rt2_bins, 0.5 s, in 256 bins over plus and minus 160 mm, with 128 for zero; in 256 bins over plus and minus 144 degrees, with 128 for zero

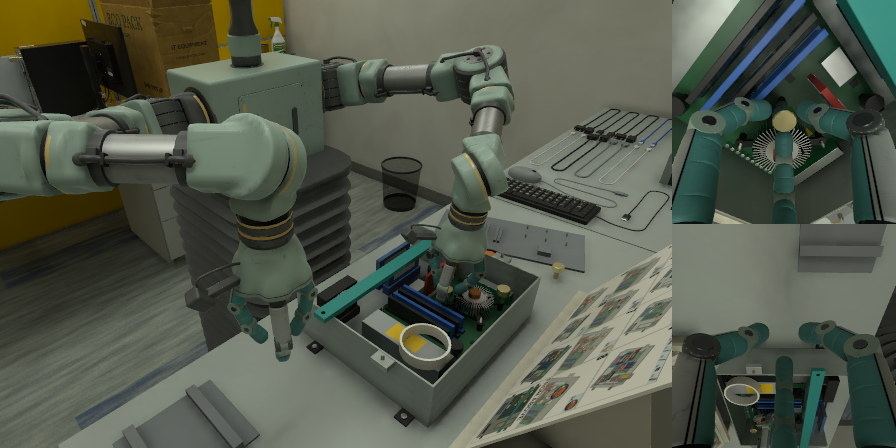R 491 -303 187, 0 0 -100, -87 49 0, 32, tips 0 -24 147, 21 12 147, -21 12 147. L 513 59 67, -11 -1 -99, -97 23 10, 27, tips 0 22 146, 19 -11 146, -18 -11 146. Base. Camera 833 -525 587, -62 59 -51, 70 72 -2

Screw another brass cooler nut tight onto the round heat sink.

0 128 128 128 128 128 128 197 128 128 128 128 128 128 128 128 128 128 128 131 133 126 180 202 128 128 128 129 127 128 128 128 128 128 128 128
